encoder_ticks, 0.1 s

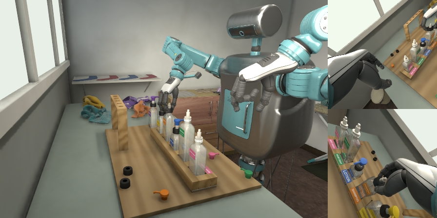R joints 125 35 -110 127 69 -60 75, 439 -66 195, 0 -1 -100, 90 44 -1, 25, tips 15 27 124, 24 68 125, 6 66 125. L joints 88 91 -48 120 108 -79 20, 386 347 312, -6 -20 -98, -95 30 0, 25, tips 15 -19 124, 15 -74 125, 7 -44 74. Torso joints 298. Base. Camera 749 745 447, -32 -90 -28, -94 33 2
3475,2444,793,3493,2838,1368,2902,25,15,27,124,24,68,125,6,66,125,3052,3086,1501,3417,3271,1151,2275,25,15,-19,124,15,-74,125,7,-44,74,298,0,0,2048

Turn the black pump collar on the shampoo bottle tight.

3484,2329,801,3476,2851,1169,3250,11,18,46,118,23,58,123,5,58,121,3050,3087,1499,3417,3270,1154,2273,25,15,-18,124,15,-74,125,7,-44,74,299,0,0,2048
